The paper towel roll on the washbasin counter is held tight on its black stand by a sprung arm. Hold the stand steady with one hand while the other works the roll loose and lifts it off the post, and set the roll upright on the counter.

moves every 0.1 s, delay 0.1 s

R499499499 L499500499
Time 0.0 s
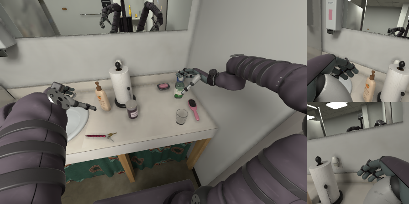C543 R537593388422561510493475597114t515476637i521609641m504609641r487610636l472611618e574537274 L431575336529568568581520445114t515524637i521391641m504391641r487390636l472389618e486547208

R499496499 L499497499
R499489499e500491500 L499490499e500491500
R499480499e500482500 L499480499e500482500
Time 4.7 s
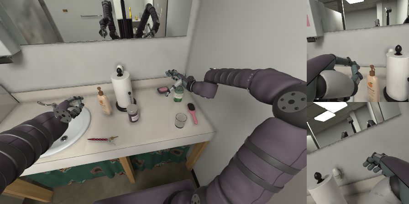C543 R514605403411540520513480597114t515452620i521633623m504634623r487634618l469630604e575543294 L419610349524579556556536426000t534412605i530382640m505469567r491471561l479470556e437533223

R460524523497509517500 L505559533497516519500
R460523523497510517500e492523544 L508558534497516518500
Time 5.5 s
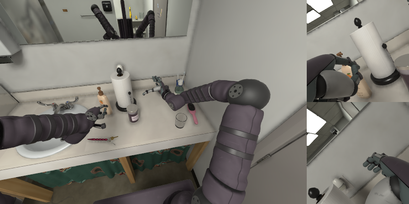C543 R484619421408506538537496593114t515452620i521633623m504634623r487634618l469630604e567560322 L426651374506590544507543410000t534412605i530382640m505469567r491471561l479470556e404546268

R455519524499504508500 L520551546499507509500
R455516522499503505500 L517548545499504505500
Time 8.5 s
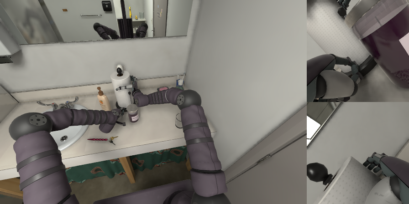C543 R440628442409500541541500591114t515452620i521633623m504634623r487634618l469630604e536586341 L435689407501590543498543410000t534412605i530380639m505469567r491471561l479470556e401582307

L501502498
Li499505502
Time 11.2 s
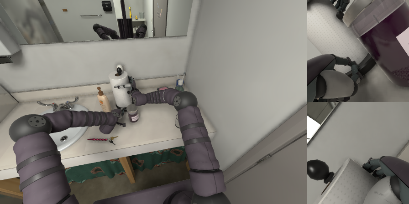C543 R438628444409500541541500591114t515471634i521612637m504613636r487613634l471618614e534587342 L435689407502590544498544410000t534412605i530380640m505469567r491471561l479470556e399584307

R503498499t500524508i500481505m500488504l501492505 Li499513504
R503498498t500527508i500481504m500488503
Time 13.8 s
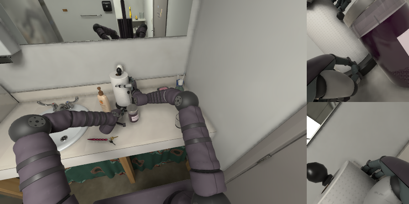C543 R440628444409500541541500591109t515480639i521604641m504604641r487604637l472603622e535586342 L435689407502589545498545411000t534412605i530383640m505469567r491471561l479470556e399584307

hold
Rt497520504 Li499516504
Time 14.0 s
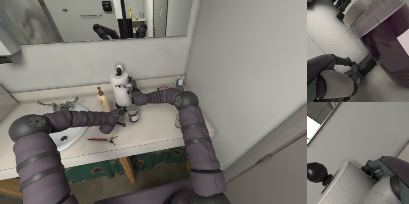C543 R440628444409500541541500591109t515479639i521603641m504604641r487604637l472603622e535586342 L435689407502589545498545411000t534412605i529382640m505469567r491471561l479470556e399584307

Rt498528506i500477499m500483499
hold
hold
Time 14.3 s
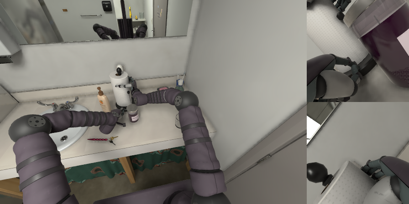C543 R440628444409500541541500591109t515477638i521601641m504602641r487602637l472603622e535586342 L435689407502589545498545411000t534412605i530383640m505469567r491471561l479470556e399584307

hold
Li498515504
hold
Rt499528506m500487500r500495501
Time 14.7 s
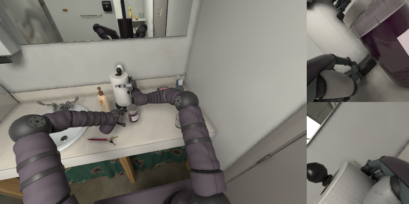C543 R440628444409500541541500591108t515478638i522600640m504601641r487601637l472603622e535586342 L435689407502589545498545411000t534412605i529383640m505469567r491471561l479470556e399584307

hold
Rt499526506i499481500
R503499498t499521505i499484500m500489500r500497501
R505499498t499518505i499486500m500490500r500498500
R508499497t499516504i499487500m500491500r500499500 Li499515504
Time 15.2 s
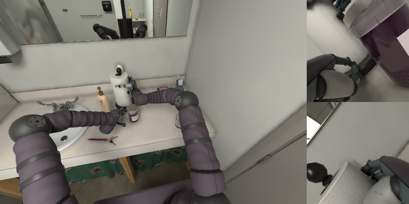C543 R440628444409500541541500591108t515477638i521600640m504600641r487601638l472603622e536586342 L435689407502589545498545411000t534412605i529383640m505469567r491471561l479470556e399584307

R509499497t499515504i500489500l500503499
R509497497t499515504m500492500
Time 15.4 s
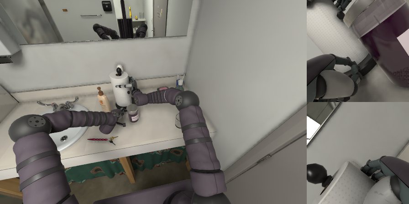C543 R441627444409500542542500591109t515476638i521600640m504600641r487601637l472603622e537585341 L435689407502589545498545411000t534412605i529383640m505469567r491471561l479470556e399584307

R507493498t499515504i500490500
R504488498r501500500
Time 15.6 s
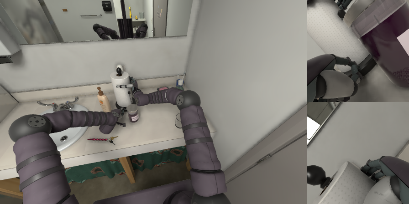C543 R442627443409500542542500591110t515476637i521601640m504601641r487601637l472605621e538585341 L435689407502589545498545411000t534412605i529383640m505469567r491471561l479470556e399584307

R502481498t500514504
R500474498r500499500
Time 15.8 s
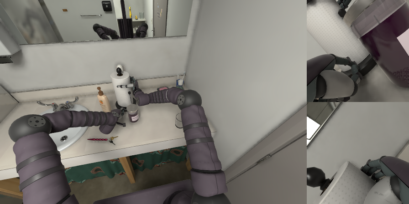C543 R443626443409500542542500591110t514477638i521601640m504602641r488603637l472606621e538583340 L435689407502589545498545411000t534412605i529383640m505469567r491471561l479470556e399584307

R500470498
R500465499 Li499514505
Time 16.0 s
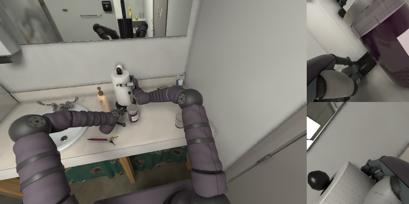C543 R443622443409500542542500591110t514476637i521602640m504602641r487603637l472606621e538580339 L435689407502589545498545411000t534412605i529383640m505469567r491471561l479470556e399584307

R500459499
R500450499
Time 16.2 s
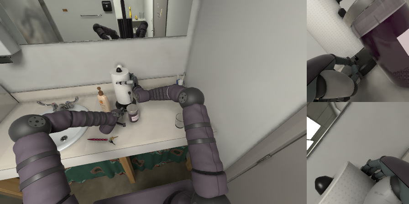C543 R443617443409500542542500591111t515476638i521602640m504602641r487603637l472606621e539577338 L435689407502589545498545411000t534412605i530382640m505469567r491471561l479470556e399584306

R500443498e494469481 Li499514504
R500436498e491466477
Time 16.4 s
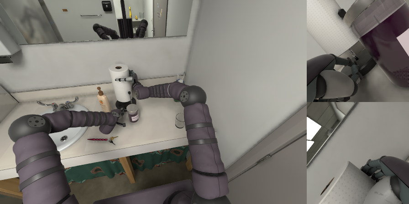C543 R443609443409500542542500591111t515476638i521602640m504602641r487603637l472606621e539573335 L435689407502589545498545411000t534412605i530382640m505469567r491471561l479470556e399584306

R500429498e492466476
R501426498e496472479
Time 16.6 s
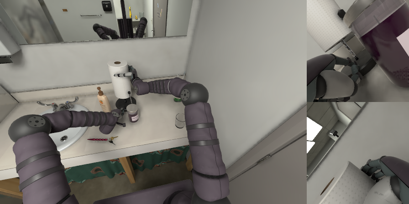C543 R443599443409500541541500591111t514476638i521602640m504602641r487603637l472606621e537567331 L435689407502589545498545411000t534412605i530382640m505469567r491471561l479470556e399584306

R501425498e496475480 Li498515504
R501426498t502512504i499489501r500499500e493478480
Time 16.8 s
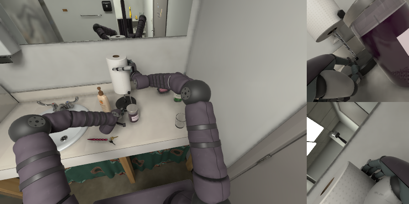C543 R443587443409500541541500591111t514477638i521602640m504602641r487603637l472606621e537562327 L435689407502589545498545411000t534412605i530382640m505469567r491471561l479470556e399584307

R500425498e492481482
R500425498e493487487
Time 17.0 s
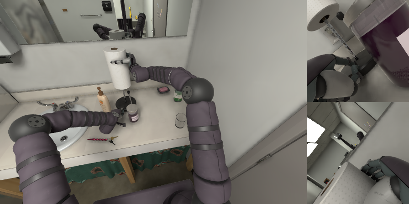C543 R443575443409500541541499591111t513476637i521602640m504602641r487603637l472606621e535558324 L435689407502589545498545411000t534412605i530382640m505469567r491471561l479470556e399584307

R500427498e498494495
R500432498e502501504
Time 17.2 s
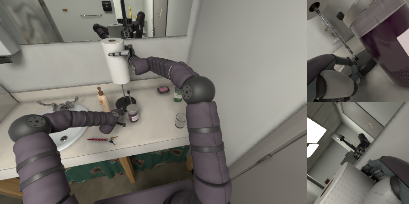C543 R443559443409500541541499591112t514475637i521602640m504602641r487603637l472606621e535557322 L435689407502589545498545411000t534412605i530383640m505469567r491471561l479470556e399584307

R501438499e505509510
R502446499e504513513
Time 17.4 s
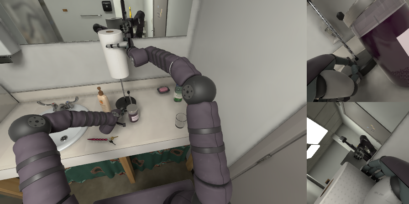C543 R442549443409500541541499591112t513475637i521602640m504602641r487603637l472606621e536557323 L435689407502589545498545411000t534412605i530383640m505469567r491471561l479470556e399584307

R504454500t504514505m499491501e501514513
R505468501e500511509
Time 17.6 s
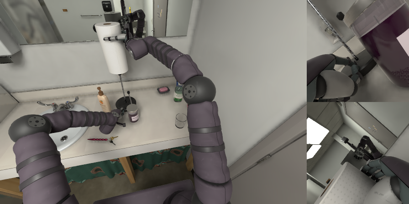C543 R442543443409500541541500591113t515474637i521602640m504602641r487603637l472606621e536560325 L435689407502589545498545411000t534412605i530383640m505469567r491471561l479470556e399584307

R502483499
Rt500514505m501491500
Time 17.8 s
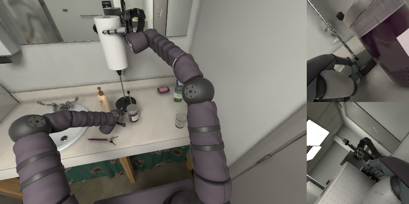C543 R443538443409500542542500591113t516474637i520602640m503602641r487603637l472606621e536561326 L435689407502589545498545411000t534412605i529383640m505469567r491471561l479470556e399584307

hold
R500498498t500515505i501489501m501491500r500500499
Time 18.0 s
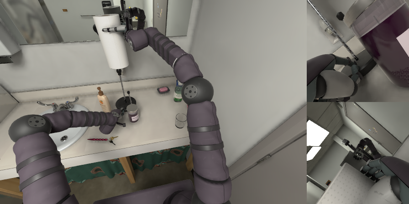C543 R443537443409500542542500591112t516474637i520601640m503601642r487603637l472606621e536561326 L435689407502589545498545411000t534412605i529383640m505469567r491471561l479470556e399584307

Rt500515505i501490501m501492500r500498500
Li499513504
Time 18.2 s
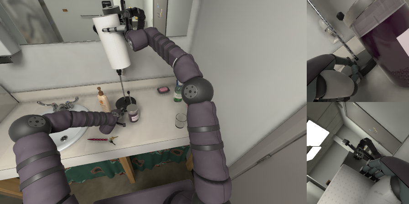C543 R443537443409500542542500591112t515474637i521601640m503602642r487603636l472606621e536561326 L435689407502589545498545411000t534412605i529383640m505469567r491471561l479470556e399584307

R504498497t500519506i500488501m501490500r500496500l500499500 L500503496
R513496492t500521506i499487500 L500495495
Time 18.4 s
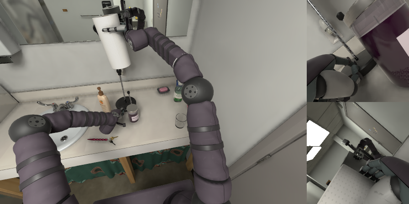C543 R443537443409500542542500591112t515475637i521601640m503602642r487603637l472606621e536561326 L435689407502589545498545411000t534412605i530383640m505469567r491471561l479470556e399584307

R526494486 L500485493
R540496480500501500500m501490499r500496501l500499500 L500473489
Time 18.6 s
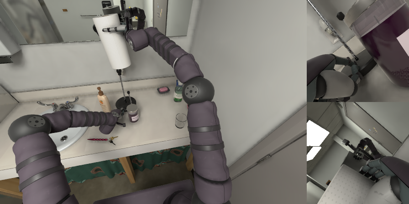C543 R445537442409500542542500591111t515475637i521600640m503601642r487602636l472605621e539558324 L435688406502590544498544410000t534412605i530385641m505469567r491471561l479470556e399582306

R549502476r500495501 L499464484i498508502
R553514473500501500500 L498456479i500492498
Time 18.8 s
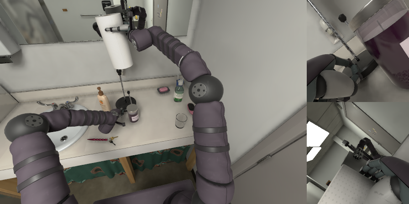C543 R451536439409500542542500591110t515475637i521600640m503601641r487601637l472604621e546553319 L435684404502590543498543410000t534412605i528395644m505469567r491471561l479470556e400576303

R554526473500501500500 L497455474i501488496
R550537474500502500500e525475460 L495456470i502490497
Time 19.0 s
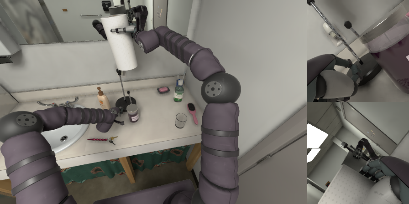C543 R460538435410500543543500590110t515475637i521599640m503600641r487601637l472604621e552548312 L434677401501590543498543410000t534412605i528390643m505469567r491471561l479470556e401569298

R546545476e517479464 L493458467i501495498
R542552479500502500500e512485471 L490460464
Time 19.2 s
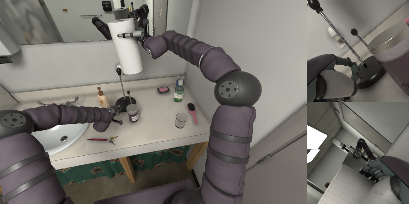C543 R468545431410500544544500590109t515476637i521599640m503600641r487601637l472604621e555544305 L433670397501590543498543410000t534412605i529384641m505469567r491471561l479470556e401563292

R539555481500502500500e511490480 L489463462
R535559483500502500500 L486466460
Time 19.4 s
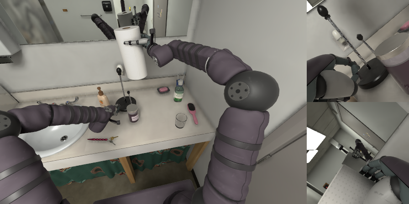C543 R475553428411500545545500589109t515476637i521599640m503600641r487601637l472604621e557542301 L431663391501590543498543410000t534412605i530383640m505469567r491471561l479470556e402557285

R531560484500502500500 L485469460
R528562486500502500500 L484474463
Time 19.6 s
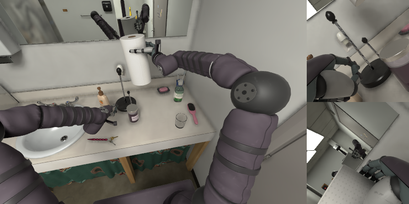C543 R481563426411500546546500589109t515476637i521599640m503600641r487601637l472604621e559541300 L429658384501590543498543410000t534412605i530383640m505469567r491471561l479470556e402552278

R525564487500502500500 L486479469
R523565489 L488485477
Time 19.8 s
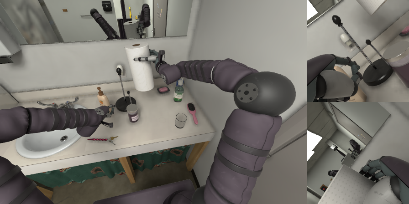C543 R485573424412500547547500588109t515476637i521599640m503600641r487601637l472604621e559542300 L426654379501590543498543410000t534412605i530383640m505469567r491471561l479470556e403548271

R520566490500501500500 L492490484
R518566491 L495494490
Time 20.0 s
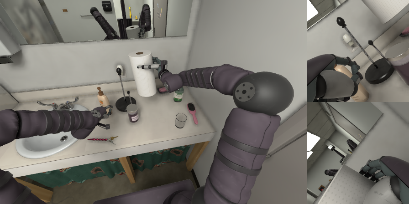C543 R489584422412500548548500588109t515476637i521599640m503600641r487601637l472604621e559543303 L424651375501591542498542410000t534412605i530383640m505469567r491471561l479470556e404546267

R516567492
R513567492
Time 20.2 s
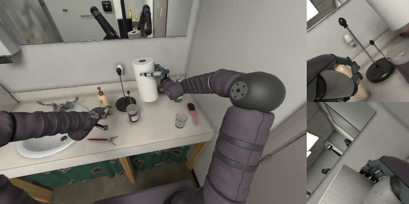C543 R492595421412500548548500588109t515476637i521599640m503600641r487601637l472604621e558545307 L424650374501591542498542409000t534412605i530383640m505469567r491471561l479470556e404545266

R512567494
R508561495
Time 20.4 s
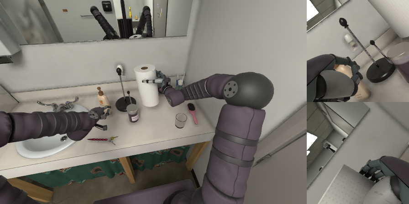C543 R494607420412500548548499588109t515476637i521599640m503600641r487601637l472604621e557549312 L423650373501591542498542409000t534412605i530383640m505469567r491471561l479470556e405545266

R506554496
R503544497
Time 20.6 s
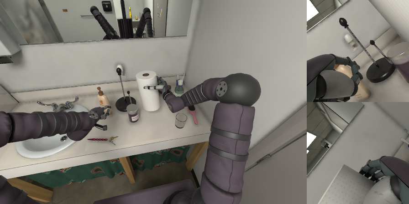C543 R496617419412500548548500588109t515476637i520599640m503600641r487601637l472604621e556553318 L423650373501591542498542409000t534412605i530383640m505469567r491471561l479470556e405545266

R502535497
R501526498
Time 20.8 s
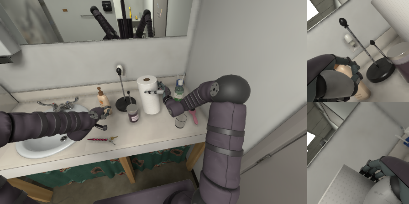C543 R496625419412500548548500588109t515476637i520599640m503600641r487601637l472604621e555556322 L424650373501591542498542409000t534412605i530383640m505469567r491471561l479470556e405545266

R502519498
R504514498
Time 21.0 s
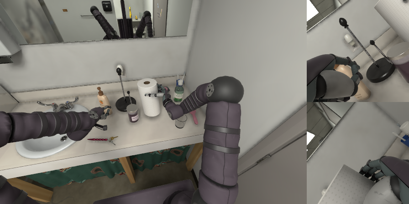C543 R496629418412500548548499588109t515476637i520599640m503600641r487601637l472604621e555559324 L424650373501591542498542409000t534412605i530383640m505469567r491471561l479470556e405545266

R508510496
R514508492
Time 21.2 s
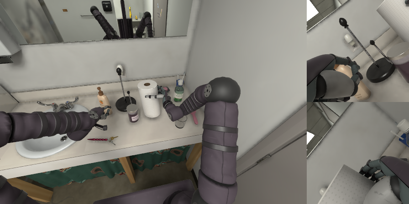C543 R497632418412500548548500588109t515476637i521599640m503600641r487601637l472604621e555560325 L424650373501591542498542409000t534412605i530383640m505469567r491471561l479470556e405545266

R518508490t498519505i500488500
R515507491
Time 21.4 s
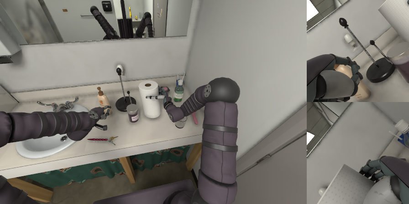C543 R499633417412500548548499588109t516476637i521599640m504600641r487601637l472604621e556560325 L424650373501591542498542409000t534412605i530383640m505469567r491471561l479470556e405545266

hold
hold
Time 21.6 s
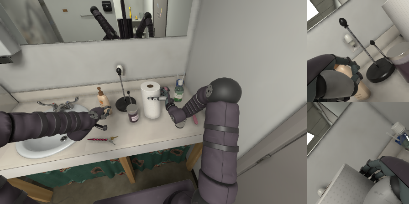C543 R502634416412499548548500588109t516476637i521599639m504600641r487600637l472604621e557560325 L423650373501591542498542409000t534412605i530383640m505469567r491471561l479470556e404545266

hold
hold
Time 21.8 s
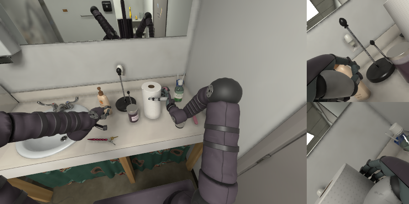C543 R502634416412499548548500588109t516475637i521599639m504600641r487600637l472604621e557560325 L423650373501591542498542409000t534412605i530383640m505469567r491471561l479470556e404545266

hold
hold
Rt496520506i500488501 L499499499
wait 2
